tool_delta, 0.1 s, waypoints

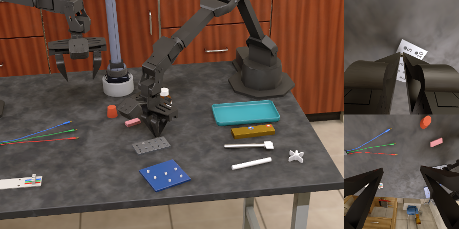R -270 697 1398, -3 100 -1, 98 3 21, 66. L -69 862 1359, 0 100 0, 70 0 -71, 5. Camera 1690, -1 51 86, 100 3 0

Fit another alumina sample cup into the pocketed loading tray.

R500500500499500500500 L495499506500500500495
